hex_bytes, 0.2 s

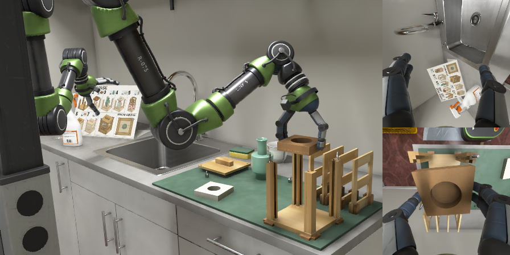R 282 318 1107, 0 100 0, -74 -1 67, 89, tips 0 -54 145, 12 52 146, -12 52 146. L -375 267 1766, 50 54 67, -54 80 -24, 126, tips 0 75 145, 12 -74 147, -12 -74 147. Base. Camera 559, -1 23 97, 100 5 0

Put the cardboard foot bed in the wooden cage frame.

8067DD8558008008006988007EC7FF800800800800800800800800800800800800000800800800800800800800800800800800800
